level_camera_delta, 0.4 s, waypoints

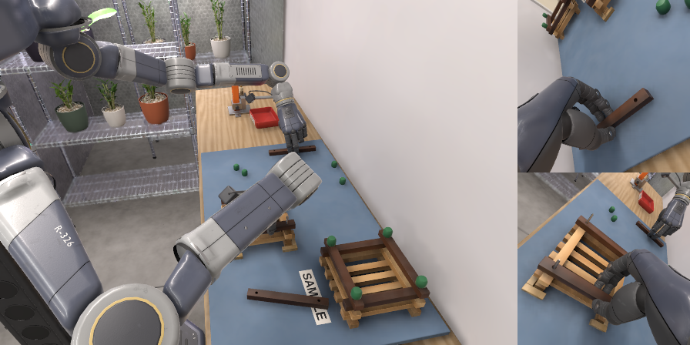R 9 509 514, -1 100 1, -17 -1 98, 12, tips 15 33 124, 24 60 125, 6 60 125, -10 42 56, -22 42 51. L 93 553 909, 21 98 3, -16 0 99, 13, tips 15 -33 125, 24 -61 126, 6 -61 126, -10 -40 66, -22 -39 59. Base. Camera 586, -2 58 81, 100 3 0

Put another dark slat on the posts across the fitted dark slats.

R500506499500500500509t500495500i500504500m500505500r500500500l501500500 L500494501500500500487t502486495i499505498m500506497r500500497l501499498 B500500500
